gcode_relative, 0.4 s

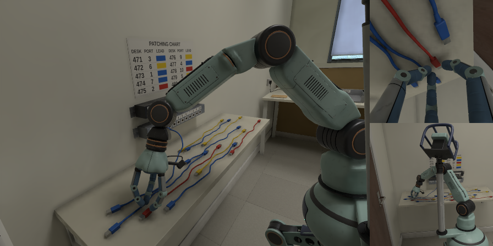R 404 463 34, 0 42 -91, -50 79 36, 16, tips 0 -8 147, 26 15 147, -7 5 147. Base. Camera 43 728 413, 57 -75 -33, -80 -59 -6

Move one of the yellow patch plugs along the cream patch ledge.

G91 G1 X-4.1 Y-53.1 Z27.9 A0.0 B0.0 C0.0 S14.8
